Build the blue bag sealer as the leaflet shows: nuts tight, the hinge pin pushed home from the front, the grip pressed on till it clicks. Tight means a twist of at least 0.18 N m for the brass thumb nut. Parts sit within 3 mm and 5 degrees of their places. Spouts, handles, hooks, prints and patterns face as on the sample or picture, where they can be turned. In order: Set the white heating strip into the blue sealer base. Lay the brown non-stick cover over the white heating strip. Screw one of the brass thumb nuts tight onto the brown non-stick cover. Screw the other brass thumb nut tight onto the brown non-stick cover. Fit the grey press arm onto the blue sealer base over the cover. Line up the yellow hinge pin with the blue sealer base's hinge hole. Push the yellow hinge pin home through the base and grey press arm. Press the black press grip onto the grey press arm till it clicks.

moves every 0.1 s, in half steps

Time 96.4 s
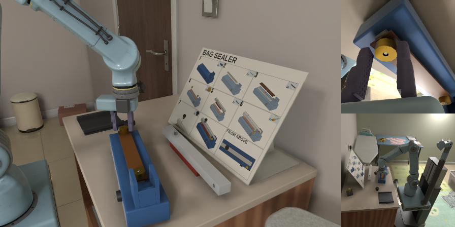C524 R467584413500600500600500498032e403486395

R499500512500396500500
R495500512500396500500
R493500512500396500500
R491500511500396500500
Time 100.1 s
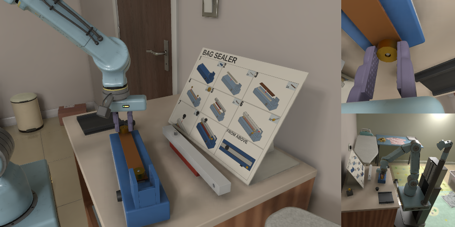C524 R460584412500600500400500502024e399485391

R503500510500596500500
R505500510500596500500
R507500509498598500500
R509500509498600498500
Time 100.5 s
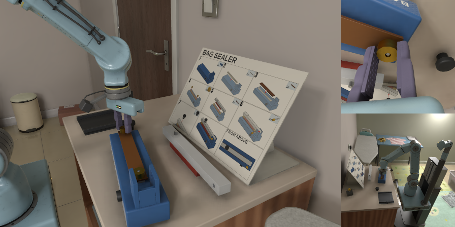C524 R461585414500600500426500568024e400485392

R512500507498600498500
R512500505500600500500
R514500501498600500500
R514500499498602500500
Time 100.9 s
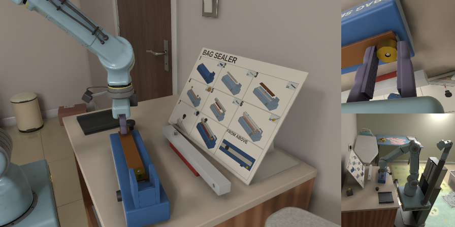C524 R463585416500600501493499600024e401485393

R512500497498604500500
R512500495498604500500
R511500493498604500500
R509500491498604500500
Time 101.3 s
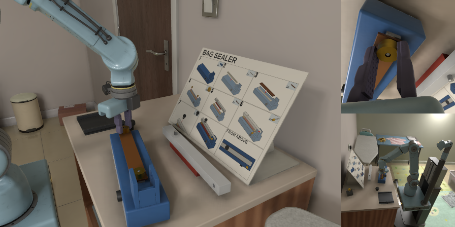C524 R465585415500600501566499575024e402485395

R507500488498604500500
R505500486498604502500
R503500486498606502500
R501500486498606502500
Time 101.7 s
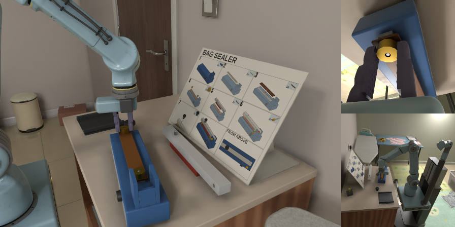C524 R467585413501600501600499506024e403486395

R497500486498604502500
R495500488498602502500
R493500487500600502500
R491500489500600500500
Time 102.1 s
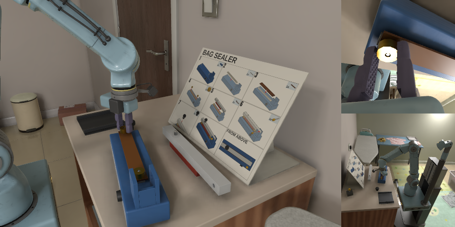C524 R466585411501600500576500435024e402485396

R491500491500600500500
R490500493500578500500
R494500498500536500500
hold
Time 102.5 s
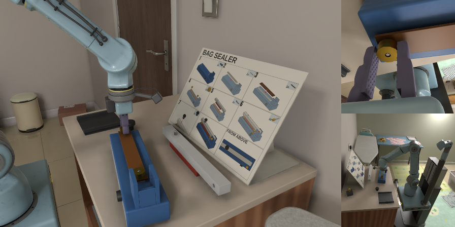C524 R465585410501600500532500405024e400485395

R498500498500500502500
hold
hold
R498500496500500500510
R500500496500494500508
